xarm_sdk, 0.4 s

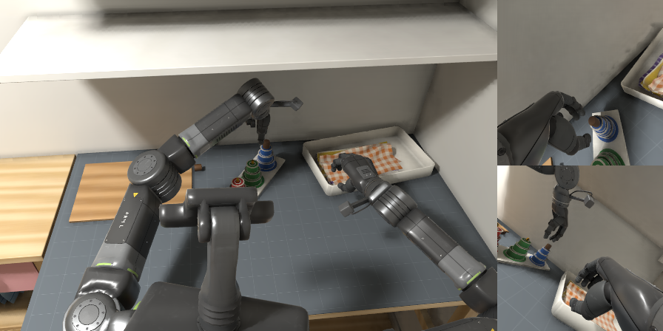R 627 -198 106, 54 30 -79, 69 38 61, 30, tips 15 24 124, 21 69 125, 4 69 125, -13 70 122, -28 72 109. L 738 30 128, 0 0 -100, -99 -12 0, 34, tips 15 -22 124, 23 -71 125, 6 -71 126, -10 -40 66, -21 -39 60. Base. Camera -198 -105 855, 73 14 -67, 19 -98 1
right.set_servo_cartesian([626.5, -198.2, 106.3, 142.1, -0.3, 118.7])
right.set_gripper_position(269)
right.move_thumb(15.0, 24.1, 124.2)
right.move_index(21.2, 69.5, 125.4)
right.move_middle(3.9, 69.5, 124.9)
right.move_ring(-12.5, 70.2, 122.0)
right.move_little(-27.9, 71.6, 109.4)
left.set_servo_cartesian([738.4, 30.4, 127.5, -179.9, -0.1, -83.3])
left.set_gripper_position(304)
left.move_thumb(15.1, -21.9, 124.4)
left.move_index(23.4, -71.3, 125.0)
left.move_middle(5.8, -71.2, 125.6)
left.move_ring(-10.1, -40.4, 66.1)
left.move_little(-21.2, -38.7, 59.8)
base.move(0.0, 0.0, 0.0)

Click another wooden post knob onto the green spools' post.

right.set_servo_cartesian([626.4, -197.4, 106.5, 142.2, -0.2, 118.7])
right.set_gripper_position(268)
right.move_thumb(15.0, 24.2, 124.2)
right.move_index(21.3, 70.1, 125.4)
right.move_middle(3.9, 69.5, 124.7)
right.move_ring(-12.6, 70.4, 122.0)
right.move_little(-27.8, 71.6, 109.4)
left.set_servo_cartesian([697.4, 99.2, 129.6, -180.0, -0.3, -83.4])
left.set_gripper_position(306)
left.move_thumb(15.3, -22.0, 124.4)
left.move_index(23.4, -71.5, 125.0)
left.move_middle(5.8, -71.3, 125.1)
left.move_ring(-9.9, -40.1, 65.2)
left.move_little(-20.9, -38.6, 59.9)
